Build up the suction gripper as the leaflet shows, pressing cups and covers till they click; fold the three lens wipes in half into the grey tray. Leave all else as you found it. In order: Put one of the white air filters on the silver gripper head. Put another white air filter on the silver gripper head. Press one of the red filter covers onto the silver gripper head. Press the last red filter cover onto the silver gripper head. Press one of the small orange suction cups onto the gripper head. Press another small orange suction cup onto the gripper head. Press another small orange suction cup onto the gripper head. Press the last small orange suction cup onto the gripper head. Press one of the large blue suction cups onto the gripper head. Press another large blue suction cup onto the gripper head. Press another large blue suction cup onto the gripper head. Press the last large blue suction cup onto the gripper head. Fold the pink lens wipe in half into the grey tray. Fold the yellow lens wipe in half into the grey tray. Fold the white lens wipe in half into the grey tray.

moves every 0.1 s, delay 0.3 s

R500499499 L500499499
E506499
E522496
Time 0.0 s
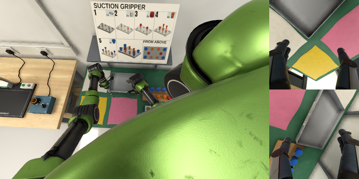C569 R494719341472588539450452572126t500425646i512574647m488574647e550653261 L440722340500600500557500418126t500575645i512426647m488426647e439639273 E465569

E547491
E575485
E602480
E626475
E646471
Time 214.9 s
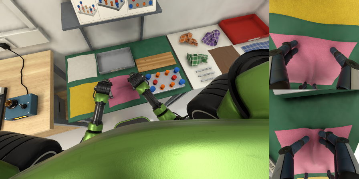C569 R499702335500600500526500404024t500478645i512520646m488520646e558654251 L451703322500600500473500596088t500553645i512448647m488448646e443654220 E485569

R500497499
hold
R500498499
hold
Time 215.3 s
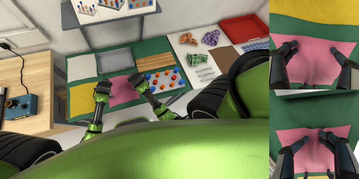C569 R499701335500600500526500404025t500478645i512520646m488520646e558654251 L451703322500600500473500596088t500553645i512448647m488448646e443654220 E485569

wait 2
Rt500492500i500509500m500509500
R500500499t500483500i500517500m500517500 L500499500499500500500
R500501499t500478500i500522500m500522500
Ri500517500
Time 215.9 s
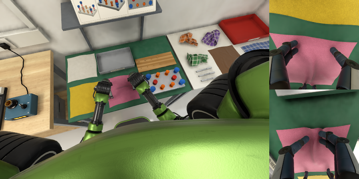C569 R499700335500600500526499404025t500478645i512520646m488520646e558654251 L451703322500600500473500596088t500553645i512448647m488448646e443654220 E485569

R501501499
R501501499t500497500m500504500
R501502499
R500502499 L500500499
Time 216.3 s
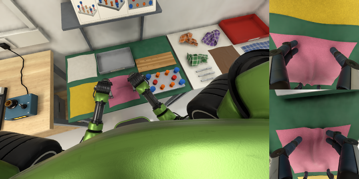C569 R499701335500600500526499404068t500456645i512542646m488541646e558654251 L451702322500600499473501596088t500553645i512448647m488448646e443654221 E485569

R500502499499500500500 L500501499
R500502499
R500503499 L501502499
R500504499 L501502499
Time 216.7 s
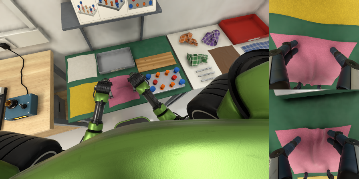C569 R499702335500600499526499404072t500455645i512544646m488544646e558654251 L451703322500600499473501596088t500553645i512448647m488448646e443654221 E485569

R500504499 L501503499
R500504500 L500502499
R500504500 L500502499
R500504500 L500502499
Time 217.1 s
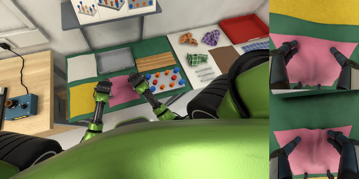C569 R499703334500600499526498404072t500455645i512544646m488544646e558654251 L451703322500600499473501596088t500553645i512448647m488448646e443654221 E485569

R500503499 L500502499
L500502499
R501501498
hold
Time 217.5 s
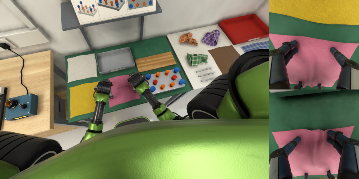C569 R499704335500600499526499404072t500455645i512544646m488544646e557654251 L451704322500600499473501596088t500553645i512448647m488448646e443654221 E485569

hold
Rt500503500i500498500m500498500 Lt500498500i500502500m500502500
Rt500507500i500495500m500495500 Lt500494500i500504500m500505500
Rt500509500i500493500m500493500 Lt500491500i500507500m500507500
Lt500491500i500508500m500507500
Rt500507500i500493500m500494500 Lt500491500i500509500m500507500
Lt500492500i500508500m500506500
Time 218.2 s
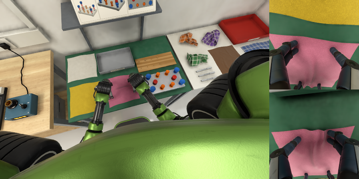C569 R499704335500600499526499404069t500456645i512543646m488542646e558654251 L451704322500600499473501596086t500552645i512448647m488450646e443654221 E485569

Rt500503500 Lt500492500i500508500m500506500
Rt500500499i500498500m500500499 Lt500494500m500505500
Rt500497500i500501500m500503500 Lt500496500
Rt500496500 Li500504500m500503500
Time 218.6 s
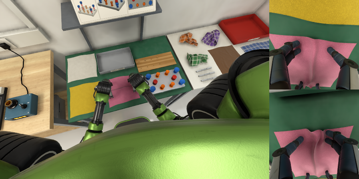C569 R499704335500600499526499404058t500463645i512539646m488537646e558654251 L451704322500600499473501596071t500544645i512454646m488457646e443654221 E485569

R500501500
Lt500498500m500501500
Rt500499501i500500501m500500501 Lt500499500
Ri500499501 Lt500501500i500502500m500499500
Lt500502500i500500501m500497500
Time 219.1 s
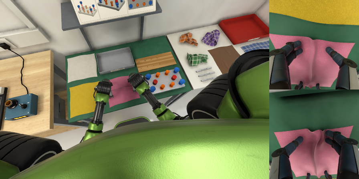C569 R499704335500600499526499404060t500461645i512539646m488538646e558654251 L451704322500600499473501596064t500541645i512458646m488461646e443654221 E485569

Lt500502500
Rt500502500i500498500m500498500 Lt500499500i500502500m500499500
Rt500506499i500496499m500495499 Li500501500m500501500
Rt500509499i500493499m500493499 Lt500495500i500503500m500504500
Lt500492500i500506500m500507500
Rt500508499i500492499m500494499 Lt500491500i500507500
Lt500492499i500508499m500506499
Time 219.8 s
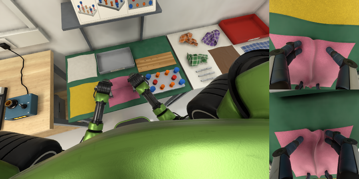C569 R499704335500600499526499404057t500463645i512538647m488536647e557654252 L451704322500600499473501596066t500542645i512458647m488459646e443654221 E485569

Rt500503500i500495500m500497500 Lt500493499i500509499m500506499
Rt500499500i500498500m500500501 Lt500493499i500509499m500506499
Rt500497501i500498501m500502501 Lt500494499i500508500m500506500
Rt500496501i500499501 Lt500494499i500508500m500505500
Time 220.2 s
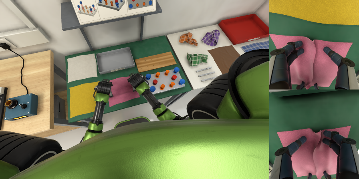C569 R499705335500600499526499404043t500471644i512533646m488530646e557654252 L451704322500600499473501596053t500534645i512462646m488466646e443654221 E485569

Rt500500501m500499500 Lt500495500i500508500m500505500
Rt500504500i500497500m500497500 Lt500496500i500508500m500504500
Rt500508498i500495499m500494499
Lt500499500
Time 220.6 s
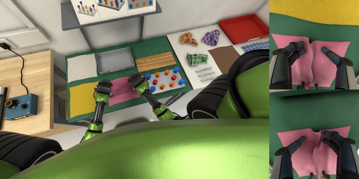C569 R499704335500600499526498404045t500469645i512533646m488530646e557654252 L451704322500600498473502596040t500527644i512466646m488473646e443654221 E485569

Rt500504499 Lt500501501
Rt500500501i500496500m500499500 Lm500500501
Lt500502501i500505500m500499501
Rt500499501i500497500
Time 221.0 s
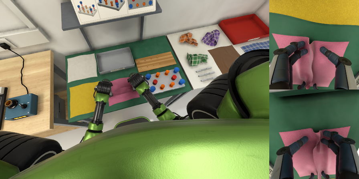C569 R499705335500600498526498404035t500476644i512532646m488525646e557654252 L451704322500600498473502596035t500524644i512468646m488476646e443654221 E485569

hold
Rt500499500i500497500
hold
Rt500498500
Rm500501501 Lt500501500i500504500
Rt500497501i500498501m500502501
Rt500494501i500500501m500505501 Lm500499500
Rt500492500i500501500m500507500
Rt500493500
Rt500494500m500505500
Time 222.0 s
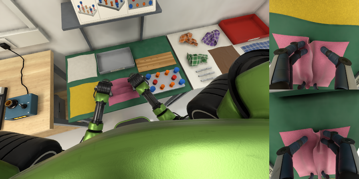C569 R499704335501600498526498404038t500473645i512532647m488526646e557654252 L451704322500600498473502596038t500526645i512468647m488475646e443654221 E485569

Rt500493500i500503500m500507500
Rt500492500i500504500m500507500
Ri500505500m500507500
Rt500496501i500505501
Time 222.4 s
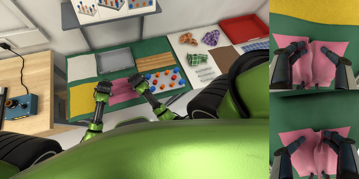C569 R499704335500600499526498404048t500467645i512533646m488532646e557654252 L451704322500600498473502596038t500526645i512468647m488474646e443654221 E485569

Rt500494501i500508501m500507501
Ri500508501
Rt500492500i500511500m500508500
Ri500510500m500508500
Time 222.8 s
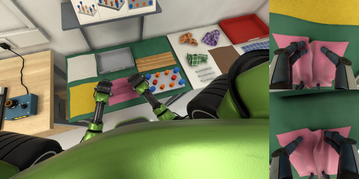C569 R499704335500600499526499404059t500461645i512535646m488538646e557654252 L451704322500600498473502596038t500526645i512468647m488474646e443654221 E485569

Rt500492499i500512499m500510499
Ri500510500m500508500
Rt500492499i500511499m500510499
Rt500494500i500509500
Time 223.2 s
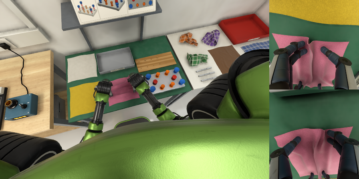C569 R499704335500600499526499404073t500454646i512543646m488544647e557654252 L451704322500600498473502596038t500526645i512468647m488474646e443654221 E485569

Rt500493500i500510499m500509499
Rt500494500i500506500
Rt500492500i500507500m500502501
Ri500499501m500498501
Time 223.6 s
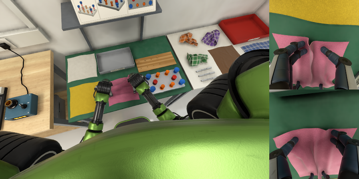C569 R499705335500600499526499404089t500447645i512554646m488553646e557654252 L451704322500600498473502596038t500526645i512468647m488474646e443654221 E485569

Rt500492500i500498501m500500501
R500501500
Rt500491499i500501500m500504500
R500501500500500500500i500502500m500503500
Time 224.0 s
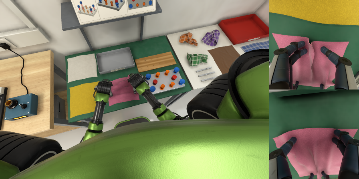C569 R499705335500600499526499404099t500441645i512560646m488556646e558654252 L451704322500600498473502596038t500527645i512468647m488474646e443654221 E485569

hold
Rt500498499i500502500
Rt500503501i500498500m500498500
Rt500509502i500495501m500495501
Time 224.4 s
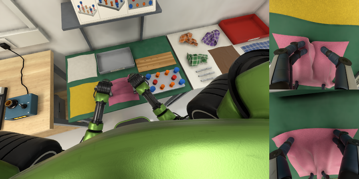C569 R499705335500600499526499404108t500434645i512559647m488559647e558654252 L451704322500600498473502596038t500527645i512468647m488474646e443654221 E485569

Rt500511503i500493501m500493501
Rt500510502i500493501
hold
Rt500504500i500496500
Rt500502500i500497500m500498500
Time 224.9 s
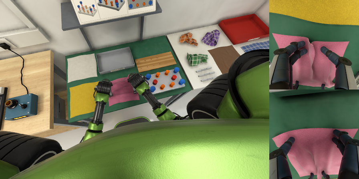C569 R499705335500600499526499404104t500437646i512558647m488558647e558654251 L451704322500600498473502596038t500527645i512468647m488474646e443654221 E485569

Rt500505500i500495500m500496500
Rt500506500i500494500m500494500
Rt500507500
Rt500507500i500493500m500494500
Rt500507500i500493500m500493500
Rt500507500i500493500m500493500
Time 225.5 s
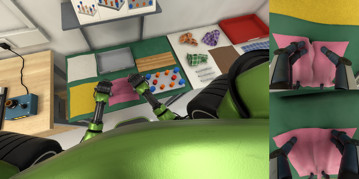C569 R499704335500600499526499404093t500443646i512554647m488554647e558654252 L451704322500600498473502596038t500527645i512468647m488474646e443654221 E485569

Rt500507500i500493500m500492500
Rt500508500i500492500m500492500
Rt500508500i500492500m500492500
Rt500507500i500492500m500493500
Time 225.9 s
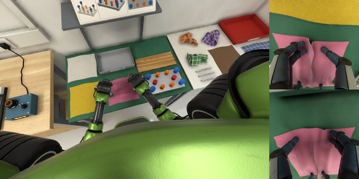C569 R499704335500600499526499404082t500449646i512548646m488548647e558654252 L451704322500600498473502596038t500527645i512468647m488474646e443654221 E485569

Rt500508500i500492500m500492500
hold
Rt500507499i500493499m500492499
Ri500493499
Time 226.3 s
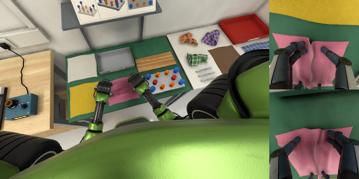C569 R499704335500600499526499404070t500455646i512542646m488543647e558654252 L451704322500600498473502596038t500527645i512468647m488474646e443654221 E485569

Rt500507499i500493499m500492499
Ri500494500
Rt500507500i500494500m500493500
Ri500495500
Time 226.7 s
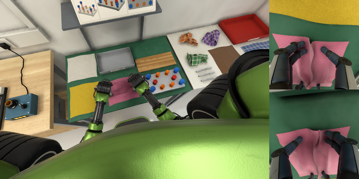C569 R499705335500600499526499404059t500460645i512536646m488536646e558654251 L451704322500600498473502596038t500527645i512468647m488474646e443654221 E485569

Rt500503500
Rt500502500
hold
Rt500501500m500499500
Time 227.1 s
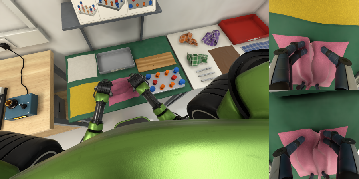C569 R499704335500600499526499404048t500466645i512531646m488531646e558654251 L451704322500600498473502596038t500527645i512468647m488474646e443654221 E485569

Ri500498500
Rt500500501i500499501
hold
Rm500500501
R501501498t500503500 L500500500
Ri500498500m500498500 L500499500
R501501497t500507499i500495499m500495499
R501501497t500509498i500493499m500494499 L500499499
R501501497 L501498498t500501500
R501501497t500506499i500494499m500495499
L501499498i500503499
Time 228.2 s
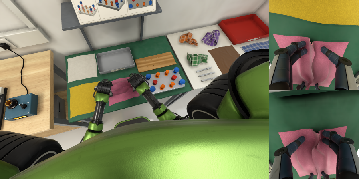C569 R499704334500600499526499404045t500467645i512530646m488529646e558654251 L451704322500600498473502596037t500527645i512470647m488474646e443654221 E485569

R501500499t500501501i500496500m500497500 Li500502500
R500498500t500501500i500496500 L500500498t500498500i500503500m500503500
Rt500503500i500495500m500496500 Lt500496500i500504500m500505500
R500498500t500504499i500494499m500495499 Li500505500
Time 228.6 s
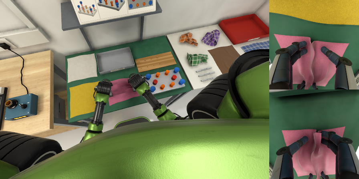C569 R499705333500600499526499404032t500476644i512525646m488524645e558654251 L451704322500600499473501596037t500527645i512472647m488474646e442654221 E485569

R500498499t500505499 Lt500496500i500505500m500505500
Rt500504499i500496499m500496499 Lt500496500i500505500m500505500
Rt500503500i500497500m500497500 Lt500496500i500505500
Rt500498502i500501502m500501502 Lt500496500i500505500m500505500
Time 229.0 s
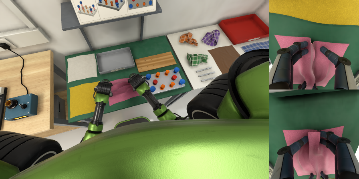C569 R499704333500600499526499404025t500478644i512520645m488520645e558654250 L451704321500600499473501596030t500524645i512476646m488478646e442654220 E485569

Rt500500502i500499502m500499502 Lt500496500i500505500m500505500
Ri500498501m500498501 Lt500496500i500505500
Rt500503500i500496500m500496500 Lt500496500i500505500m500505500
Rt500504500i500495500m500495500 Lt500496500i500505500m500505500
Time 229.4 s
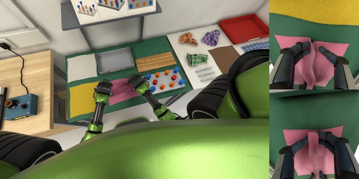C569 R499704333500600499526499404019t500481644i512517645m488517645e558654250 L451704321500600499473501596020t500520645i512482647m488483646e442654220 E485569

Rt500504500i500495500m500495500 Lt500496500i500505500m500505500
Rt500504500i500495500m500495500 Lt500496500i500505500m500505500
Rt500504500i500495500m500495500 Lt500496500i500505500m500505500
Rt500504500i500495500m500495500 Lt500496500i500505500m500505500
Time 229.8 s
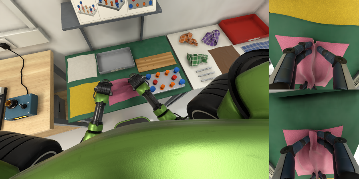C569 R499704333500600499526499404015t500483645i512515647m488515646e558654250 L451704321500600499473501596010t500515645i512488647m488489647e442654220 E485569

Rt500504501i500494500m500495500 Lt500496500i500506500m500505500
Rt500504501i500494500m500495500 Lt500495500i500506500m500506500
Rt500505500i500493499m500494500 Lt500494500i500507499
Rt500507499i500493499m500493499 Lt500495498i500506498m500505498
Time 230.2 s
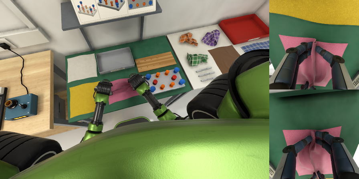C569 R499704333500600499526499404005t500487645i512510647m488509647e558654250 L451704321500600499473501596001t500511645i512492647m488494647e442654220 E485569

Rt500504498i500497498m500497498 Lt500490496i500509496m500509496
Rt500508496i500494497m500494497 Lt500488495i500511495m500511495
Rt500512495i500491496m500491496
hold
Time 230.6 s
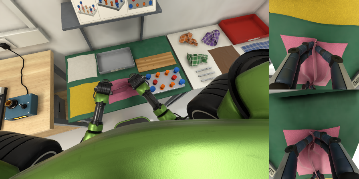C569 R499704334500600499526499404001t500488647i512507648m488507648e558654251 L451704322500600499473501596000t500511647i512494648m488495648e442654220 E485569

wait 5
R501499499t500513495i500489496m500490496 L501499499t500486494i500512495m500512495
R501497499t500518492i500486494m500486494 L501497499t500481491i500516492m500515492
R500494499t500520491i500485493m500485493 L500494499t500480490i500517492m500517492
R500490499i500485493 L500490499i500517492
R500487500t500519491 L500487499
R500485500 L500485500
R500484500 L500484500
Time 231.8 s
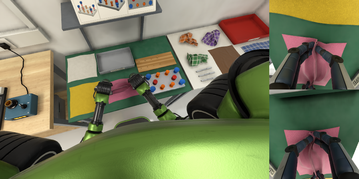C569 R500703333500600499526499404000t500490646i512506648m488505647e558654250 L451703321500600499473501596000t500511647i512494648m488495648e442654220 E485569

R500484500 L500484500
R500484499 L500484499
R500484499 L500484499
R500484499 L500483499
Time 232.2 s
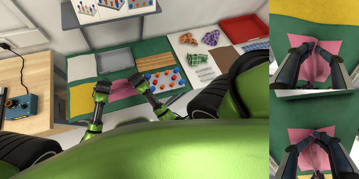C569 R499699334500600499526499404000t500491646i512506648m488505647e558654251 L451699321500600499473501596000t500511647i512495648m488495648e443654221 E485569

R500484500 L501484500
R500484501 L500484501
R500484503 L500484502
R499484504 L499484502
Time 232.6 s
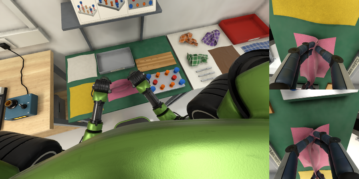C569 R499693334500600499526499404000t500491646i512506648m488505647e557654251 L451693321500600499473501596000t500511647i512495648m488495648e443654221 E485569

R499484504 L499484503
R499485504 L499485503
R499485504 L499485503
R499484504 L499485503
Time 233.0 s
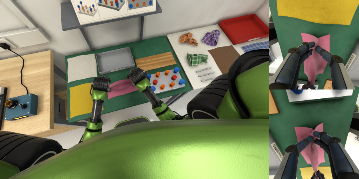C569 R499689334500600499526499404000t500491646i512506648m488505647e556654253 L451689322500600499473501596000t500511647i512495648m488495648e443654223 E485569

R499485504 L499484503
R499486503 L499485503
R499487503 L500487503
R499489502 L500490502
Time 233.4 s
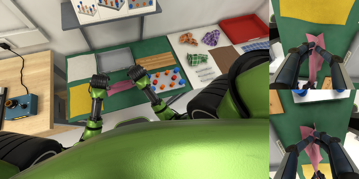C569 R499683336500600499526499404000t500491646i512506648m488505647e554654256 L451683323500600499473501596000t500511647i512495648m488495648e443654226 E485569

R499493501 L500493501
R500496500
R500498500 L500498499
hold
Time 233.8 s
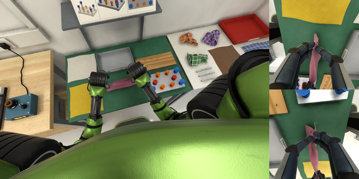C569 R498679338500600499526499404000t500491646i512506648m488505647e552655258 L451679325500600499473501596000t500511647i512495648m488495648e444655229 E485569

hold
hold
hold
hold
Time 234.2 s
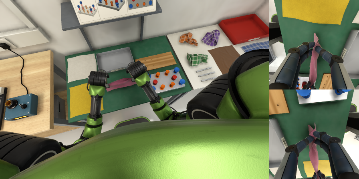C569 R498678338500600499526499404000t500491646i512506648m488505647e552655258 L451678325500600499473501596000t500511647i512495648m488495648e444655229 E485569

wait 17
R500500500 L500499501
R499500502 L499499502
R499500506 L499500506
R498499510 L498500509
R497499515 L497500514
R496500518 L496500518
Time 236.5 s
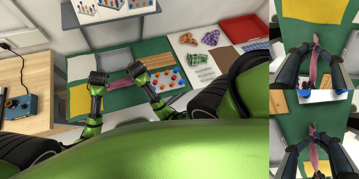C569 R498678338500600499526499404000t500491646i512506648m488505647e552655259 L450678325500600499473501596000t500511647i512495648m488495648e444655230 E485569

R495501522 L495500522
R494500524 L494500525
R494500526 L494500526
R494500527 L494500527
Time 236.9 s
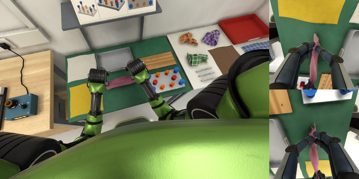C569 R497678343500600499526499404000t500491646i512506648m488505647e549655262 L449678329500600498473501596000t500511647i512495648m488495648e445655234 E485569

R494500527 L494500527
R494500527 L493500527501500500500
R494500527 L494500527
R494500527 L494500527
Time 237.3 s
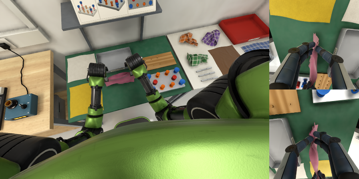C569 R495679351500600499526499404000t500491646i512506648m488505647e545654268 L447679338500600498473502596000t500511647i512495648m488495648e445654242 E485569

R494500527 L494500527
R494500527 L494500527
R494500527 L494501527
R494501527 L494501527
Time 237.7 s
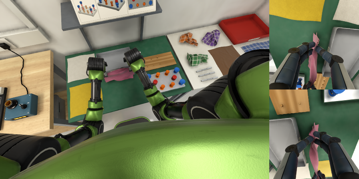C569 R493679359500600499526498404000t500491646i512506648m488505647e541653276 L446679346500600499473501596000t500511647i512495648m488495648e445652250 E485569

R494504526 L493504526
R494507525 L493507525
R493509525 L493509524
R493509525 L493509525
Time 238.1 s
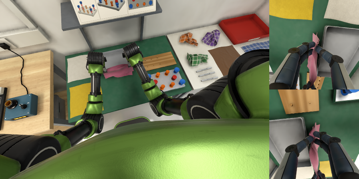C569 R491679370500600499526498404000t500491646i512506648m488505647e537650283 L443679357500600499473501596000t500511647i512495648m488495648e445650258 E485569

R493510524 L493510524
R493511524 L494511524
R494513523 L494513523
R494513522 L494514522
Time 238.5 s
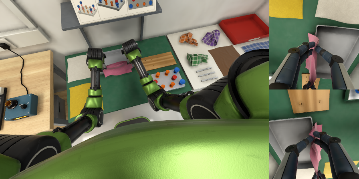C569 R489682379501600498526498404000t500491646i512506648m488505647e534648289 L441682365500600499473501596000t500511647i512495648m488495648e445648265 E485569

R494514522 L494514522
R494515522 L494514522
R494515522 L494514522
R494515522 L494515522
